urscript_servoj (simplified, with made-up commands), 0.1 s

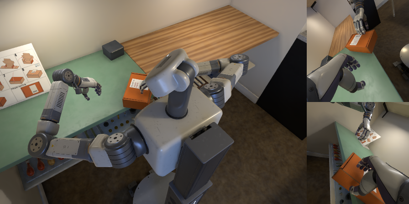R joints 66 73 -83 136 58 -32 19, 419 -133 941, 17 23 -96, 57 77 29, 65, tips 15 7 124, 21 87 125, 4 87 125, -13 88 121, -27 89 109. L joints 63 44 -52 96 96 -81 -41, 535 154 986, 0 -1 -100, -9 100 -1, 47, tips 15 -16 124, 22 -78 126, 4 -78 126, -12 -78 122, -27 -81 109. Torso joints 684. Base. Camera -273 343 1873, 51 -38 -77, -57 -82 3
right: servoj([1.1441, 1.2708, -1.4453, 2.3736, 1.0069, -0.5513, 0.3377])
right: rq_move(82)
right: set_thumb([0.015, 0.007, 0.124])
right: set_index([0.021, 0.087, 0.125])
right: set_middle([0.004, 0.087, 0.125])
right: set_ring([-0.013, 0.088, 0.121])
right: set_little([-0.027, 0.089, 0.109])
left: servoj([1.0960, 0.7687, -0.9002, 1.6719, 1.6840, -1.4167, -0.7088])
left: rq_move(130)
left: set_thumb([0.015, -0.016, 0.124])
left: set_index([0.022, -0.078, 0.126])
left: set_middle([0.004, -0.078, 0.126])
left: set_ring([-0.012, -0.078, 0.122])
left: set_little([-0.027, -0.081, 0.109])
set_torso([0.684])
set_base([0.000, 0.000, 0.0000])

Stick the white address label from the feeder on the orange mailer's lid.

right: servoj([1.0199, 1.2689, -1.4404, 2.3801, 0.8131, -0.3936, 0.4055])
right: set_thumb([0.015, 0.006, 0.124])
right: set_index([0.021, 0.086, 0.125])
right: set_ring([-0.013, 0.088, 0.122])
right: set_little([-0.027, 0.090, 0.109])
left: servoj([1.0816, 0.8099, -0.8641, 1.6066, 1.7339, -1.4411, -0.8103])
left: rq_move(128)
left: set_thumb([0.015, -0.016, 0.125])
left: set_little([-0.028, -0.081, 0.109])
